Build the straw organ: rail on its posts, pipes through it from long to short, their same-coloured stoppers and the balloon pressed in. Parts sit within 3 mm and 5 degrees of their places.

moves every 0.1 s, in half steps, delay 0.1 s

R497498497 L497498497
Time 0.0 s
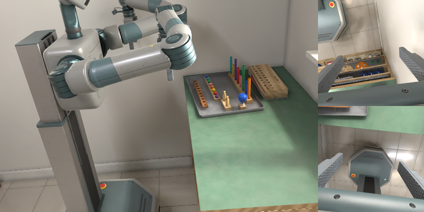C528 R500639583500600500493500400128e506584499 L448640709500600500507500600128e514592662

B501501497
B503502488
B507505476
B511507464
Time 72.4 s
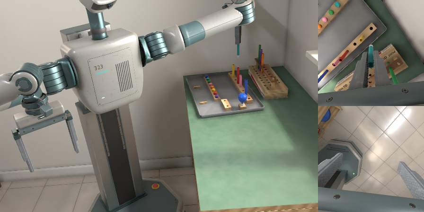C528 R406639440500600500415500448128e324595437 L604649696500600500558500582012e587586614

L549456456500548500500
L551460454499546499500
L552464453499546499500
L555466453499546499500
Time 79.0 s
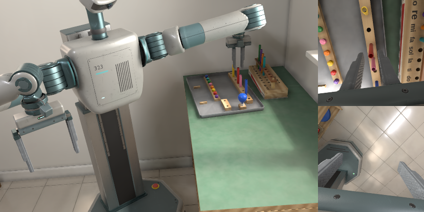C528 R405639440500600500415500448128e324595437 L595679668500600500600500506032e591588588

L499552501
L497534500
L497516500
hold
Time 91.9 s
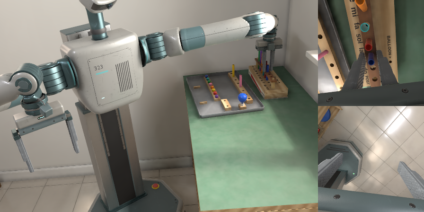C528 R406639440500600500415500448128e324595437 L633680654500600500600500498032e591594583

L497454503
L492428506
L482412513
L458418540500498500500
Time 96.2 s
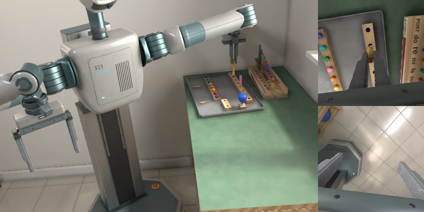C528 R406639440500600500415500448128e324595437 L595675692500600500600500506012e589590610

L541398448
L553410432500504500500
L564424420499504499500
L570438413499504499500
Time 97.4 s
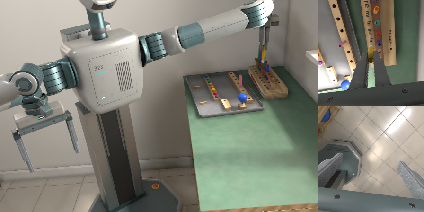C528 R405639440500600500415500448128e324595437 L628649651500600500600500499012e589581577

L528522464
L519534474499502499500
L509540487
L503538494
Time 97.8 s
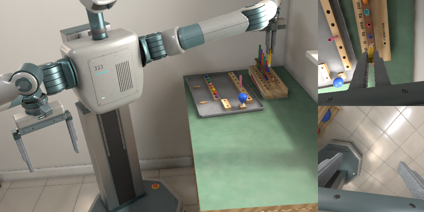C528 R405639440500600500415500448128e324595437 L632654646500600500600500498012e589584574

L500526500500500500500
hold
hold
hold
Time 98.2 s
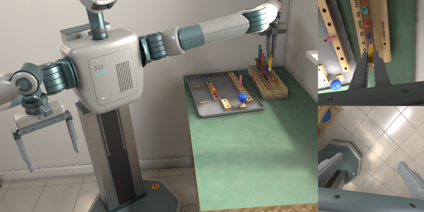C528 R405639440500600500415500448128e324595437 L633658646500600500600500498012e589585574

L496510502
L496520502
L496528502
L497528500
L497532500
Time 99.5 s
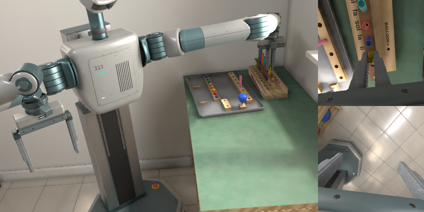C528 R406639440500600500415500448128e324595437 L632678646500600500600500498012e591595574

hold
hold
hold
hold
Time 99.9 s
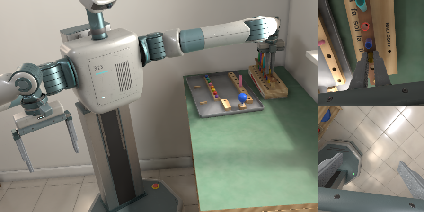C528 R405639440500600500415500448128e324595437 L632680646500600500600500498012e591596574

L497500500499500501520
L497496500
L499482501
L496462502
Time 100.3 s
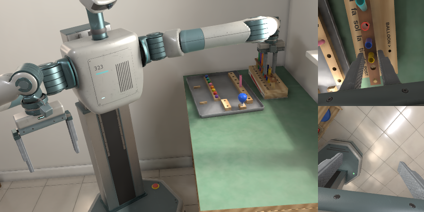C528 R406639440500600500415500448128e324595437 L632680646500600500600500498032e591595574

L485442505
L466432510500498500500
L434442518500496500500
L408462526500494500500
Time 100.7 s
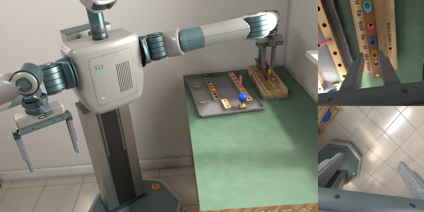C528 R405639440500600500415500448128e324595437 L628670647500600500600500499032e590590573

L389484531500494500500
L388496532500494500500
L396506529500494500500e500500500
L408512526500494503500
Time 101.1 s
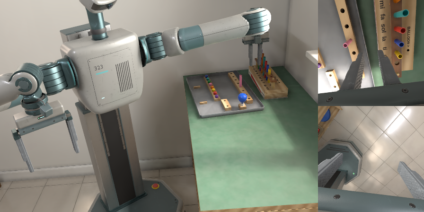C528 R405639440500600500415500448128e324595437 L610668652501600500600499503032e589587572

L422518523500496503500
L437522518500496503500
L452528513
L466534510
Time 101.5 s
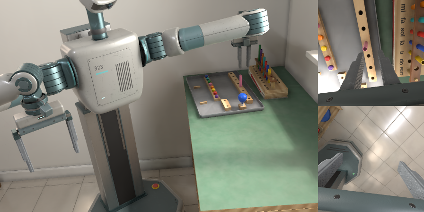C528 R405639440500600500415500448128e324595437 L598672655500600500600500505032e590588573

L480538506500498500500
L492536503
L497526500
hold
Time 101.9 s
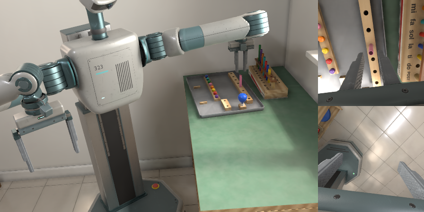C528 R405639440500600500415500448128e324595437 L596679656500600500600500506032e590590575

hold
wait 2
L499514501
L499530501
L499544501
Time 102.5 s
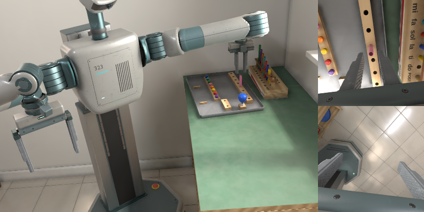C528 R405639440500600500415500448128e324595437 L596680656500600500600500506032e590591575

L499544501
L497530500
L497514500
hold
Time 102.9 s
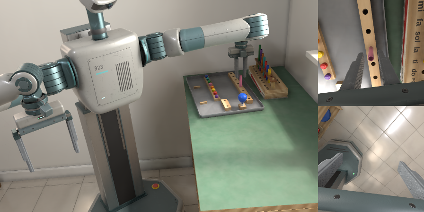C528 R406639440500600500415500448128e324595437 L596687656500600500600500506032e591594576

L499500501500500500468
L499498501
hold
hold
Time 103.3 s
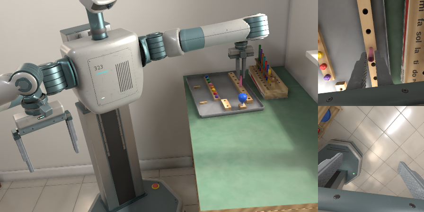C528 R405639440500600500415500448128e324595437 L596688656500600500600500506012e591594576

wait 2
L497482500
L499464501
L504440498
L511422494500502500500
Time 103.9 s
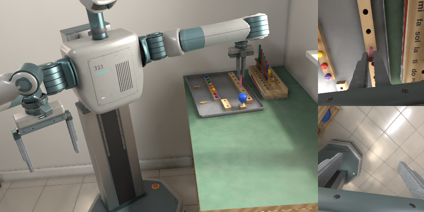C528 R406639440500600500415500448128e324595437 L596684656500600500600500506012e591592575

L532410483500504500500
L551404474500506500500
L571406465
L581410460500506500500
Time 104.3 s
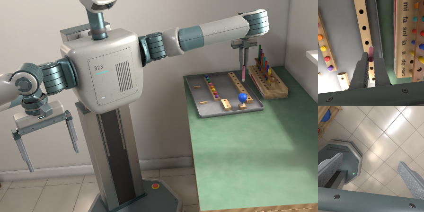C528 R405639440500600500415500448128e324595437 L602669653500600500600500504012e589586570

L588418456
L590424453499504499500
L589436454499504499500
L581448457499504499500
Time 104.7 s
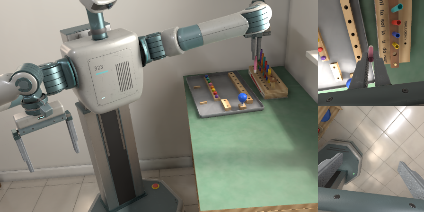C528 R405639440500600500415500448128e324595437 L618655645499600500600501501012e587582566

L569466464499504499500
L557484471
L542508479499502499500
L526528486500502497500
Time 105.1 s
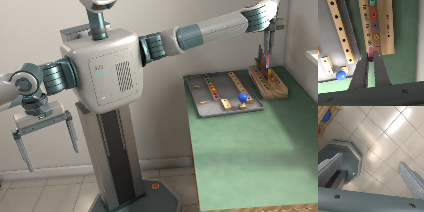C528 R405639440500600500415500448128e324595437 L630650639499600500600501499012e587582566

L514538494
L504538498
L499526501
hold
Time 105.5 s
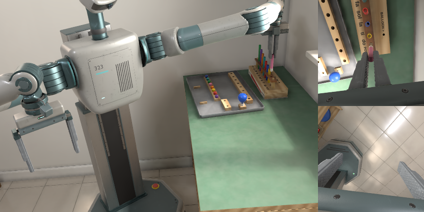C528 R405639440500600500415500448128e324595437 L632656637500600500600500498012e588585566

hold
hold
L497510500
L497522500
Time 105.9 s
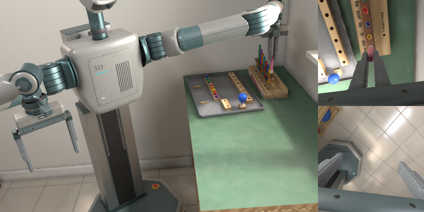C528 R405639440500600500415500448128e324595437 L632658637500600500600500498012e588585566

L497528500
L499528501
L497532500
L497538500
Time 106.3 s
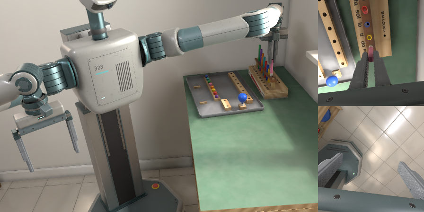C528 R405639440500600500415500448128e324595437 L632663637500600500600500498012e588588566

L497546500
L499550501
L499552501
L499552501
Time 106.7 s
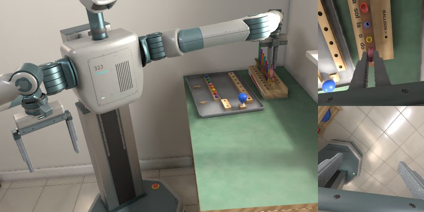C528 R405639440500600500415500448128e324595437 L632672637500600500600500498012e589592566

L497550500
L497544500
L497530500
hold
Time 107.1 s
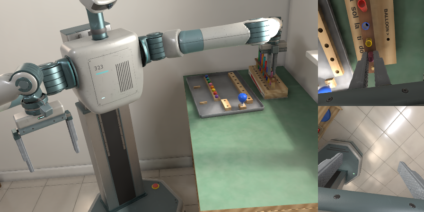C528 R406639440500600500415500448128e324595437 L632680637500600500600500498012e589596566

hold
hold
hold
L499500501499500501520
L499496501
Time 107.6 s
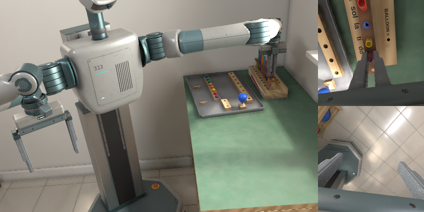C528 R405639440500600500415500448128e324595437 L632680637501600500600499498012e589596566

L499480501
L494458503
L478438512
L454430526
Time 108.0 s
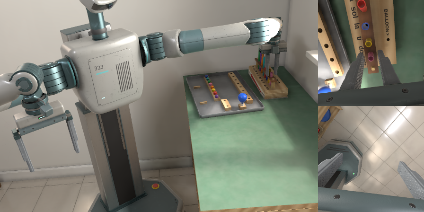C528 R406639440500600500415500448128e324595437 L632677638500600500600500498032e589593566

L427444544500498500500
L403468560500498500504
L389494569500496500500e504494523
L385510573
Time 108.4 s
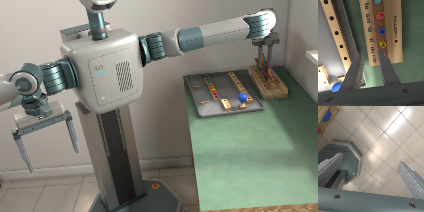C528 R405639440500600500415500448128e324595437 L620668645501600500600499499036e589588568

L385518571500496503500
L385522571
L385522571500496503500
L385524571
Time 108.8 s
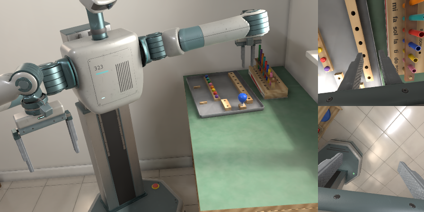C528 R405639440500600500415500448128e324595437 L600672657500600500600500501036e590589577

L385524571500496500500
L385524571
L385526571
L389528569501498501500
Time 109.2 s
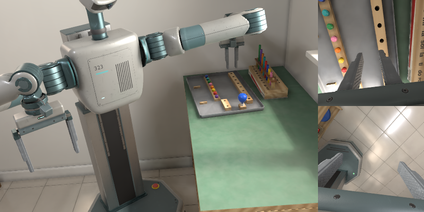C528 R405639440500600500415500448128e324595437 L581676669500600499600500503036e591590590

L398532563501496501500
L406536557
L421538547
L436542539500498500500
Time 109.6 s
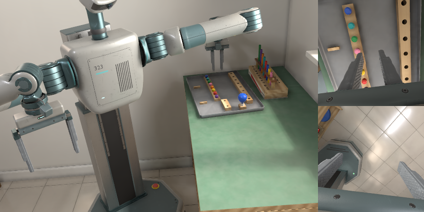C528 R405639440500600500415500448128e324595437 L564682680500600500600500505036e590593605

L454546529
L467552521
L481550512
L490544505
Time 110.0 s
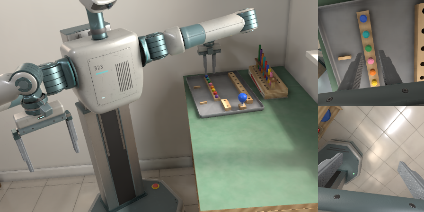C528 R405639440500600500415500448128e324595437 L556690684500600500600500505036e589596613

L496528502
hold
L499504501
hold
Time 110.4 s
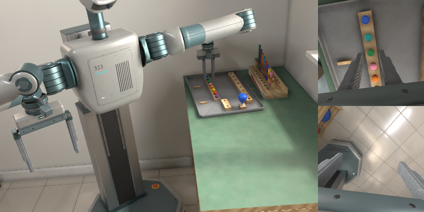C528 R405639440500600500415500448128e324595437 L556695685500600500600500505036e589596614

hold
hold
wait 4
L500512500
L500526500
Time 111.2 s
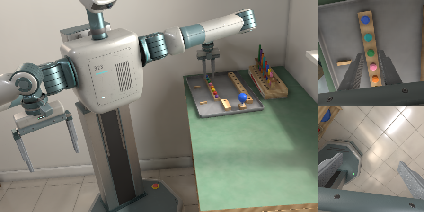C528 R405639440500600500415500448128e324595437 L556696685500600500600500505036e589596614

L497538500
L496538502
L497526500
L499512501
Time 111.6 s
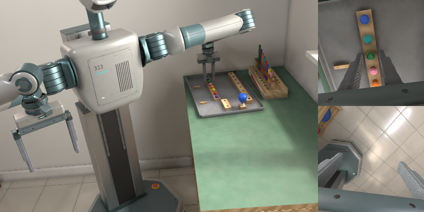C528 R405639440500600500415500448128e324595437 L556702685500600500600500505036e588597617

hold
L499498501500498500464
hold
hold
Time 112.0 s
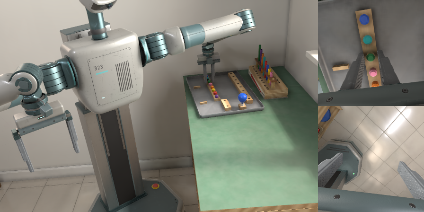C528 R405639440500600500415500448128e324595437 L556702685500600500600500506018e588597617

hold
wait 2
L499482499
L501462501
L516434504500502500500
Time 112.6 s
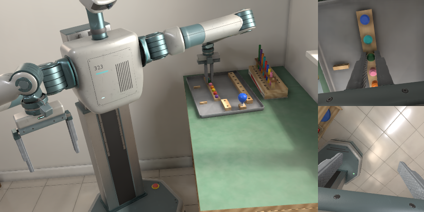C528 R405639440500600500415500448128e324595437 L556700685500600500600500506018e589597616

L534414507
L560404509500504500500e508490456
L580404511e507492460
L595408515e506494464
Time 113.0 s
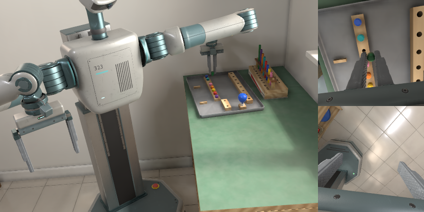C528 R405639440500600500415500448128e324595437 L565685686500600500600500504018e590595609

L604414517499502499500
L608420519499504499500
L608422519
L610424517
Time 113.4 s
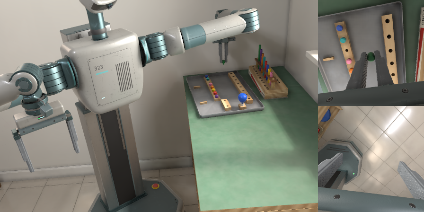C528 R406639440500600500415500448128e324595437 L583671689499600500600501503018e590594606

L611426519501502499500
L611426519501504499500
L611426519500504497500
L611426519500504497500
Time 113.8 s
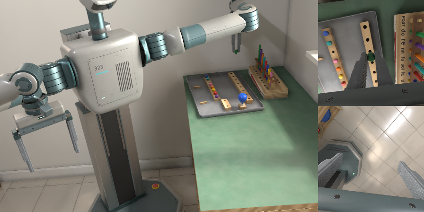C528 R406639440500600500415500448128e324595437 L602658692499600500600501501018e590593609

L611426519
L608432519500504497500
L603440519
L588454517
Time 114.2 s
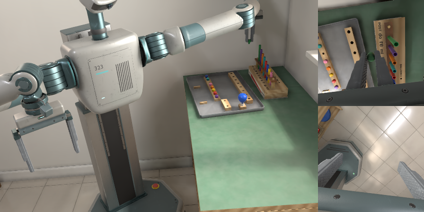C528 R406639440500600500415500448128e324595437 L621646695498600500600502499018e587591620

L573470513
L554490509
L538506506498502496500
L521522503
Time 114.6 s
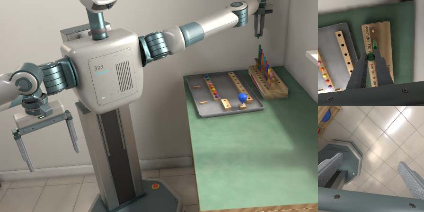C528 R405639440500600500415500448128e324595437 L632643696499600500600501498018e583592630

L509532503
L501524501
L499512501
hold
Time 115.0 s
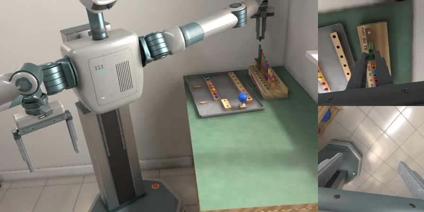C528 R406639440500600500415500448128e324595437 L634648697500600499600500498018e583593631

L496498502
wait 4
L497496500
hold
hold
L497506500
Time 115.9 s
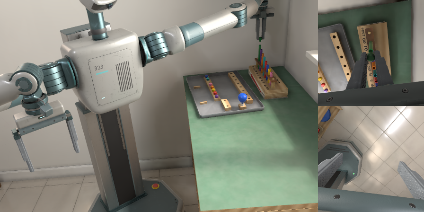C528 R406639440500600500415500448128e324595437 L634648697500600500600500498018e583593630

L497516500
L496522502
L496522502
L496522502
